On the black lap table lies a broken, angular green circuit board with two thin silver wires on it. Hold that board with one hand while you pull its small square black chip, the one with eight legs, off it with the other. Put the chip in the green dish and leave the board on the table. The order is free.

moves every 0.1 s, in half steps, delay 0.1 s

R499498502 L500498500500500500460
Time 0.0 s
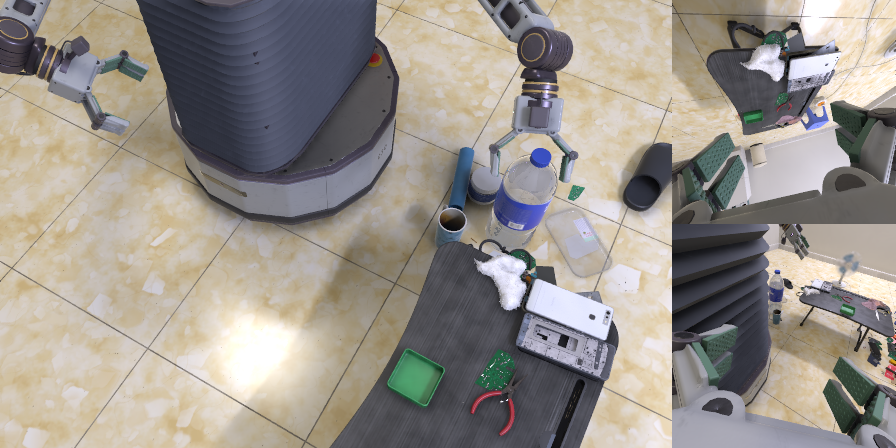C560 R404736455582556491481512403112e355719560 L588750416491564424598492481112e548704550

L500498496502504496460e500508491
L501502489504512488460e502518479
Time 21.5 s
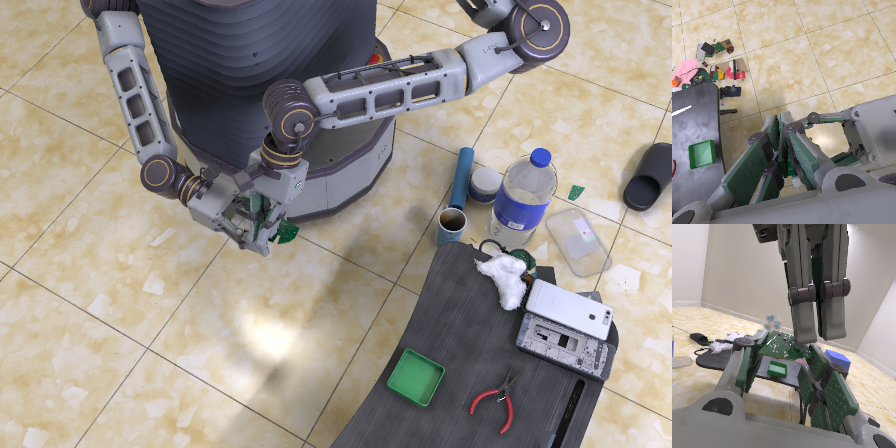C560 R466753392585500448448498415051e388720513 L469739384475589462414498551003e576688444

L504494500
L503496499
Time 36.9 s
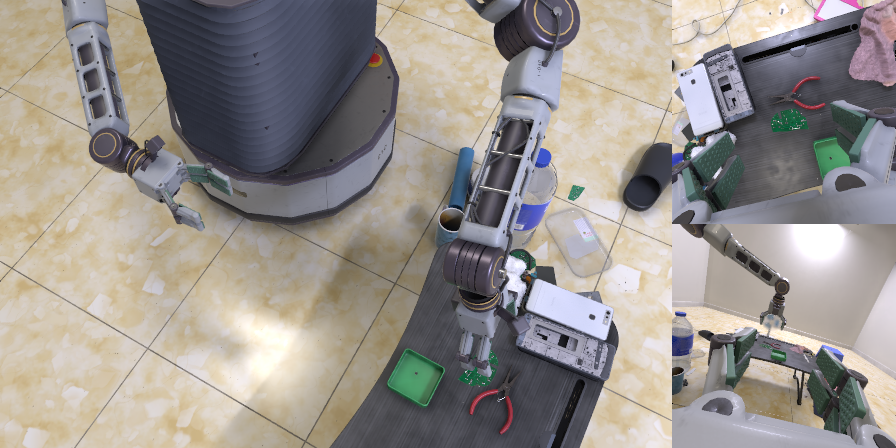C560 R440753409585500447447499415078e368722532 L566772347527595484452499412112e580686448

done
